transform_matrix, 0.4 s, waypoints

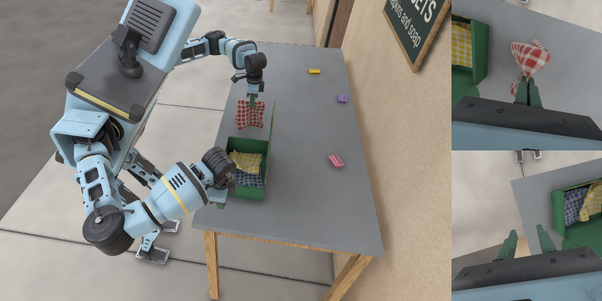R 485 -290 188, 0 18 -98, -1 98 18, 40. L 514 267 158, 0 0 -100, -4 100 0, 2. Base. Camera 601 -836 973, -13 69 -71, 98 18 0
right matrix: -1.000 -0.008 -0.004 0.485 -0.008 0.984 0.179 -0.290 0.003 0.179 -0.984 0.188; gripper: 0.040
left matrix: -0.999 -0.035 -0.003 0.514 -0.035 0.999 0.001 0.267 0.003 0.001 -1.000 0.158; gripper: 0.002
base: 0.000 0.000 0.000

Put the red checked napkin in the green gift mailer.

right matrix: -1.000 -0.008 -0.005 0.485 -0.008 0.984 0.179 -0.290 0.003 0.179 -0.984 0.188
left matrix: -1.000 -0.018 -0.005 0.521 -0.018 0.973 0.230 0.115 0.000 0.230 -0.973 0.110; gripper: 0.000
